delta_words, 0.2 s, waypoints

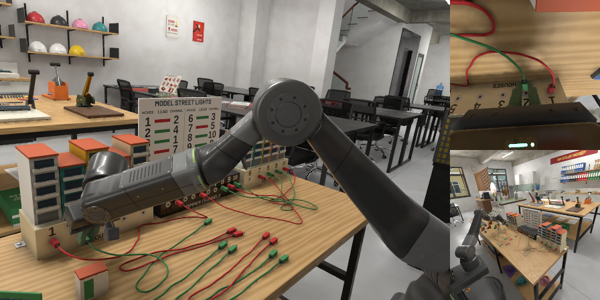R -298 417 656, -37 86 36, -70 0 -71, 12. Base. Camera 466, 2 26 97, 100 -8 0

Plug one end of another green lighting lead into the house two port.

R left 5 up 2 away 6 cw 1 close 12 B500500500
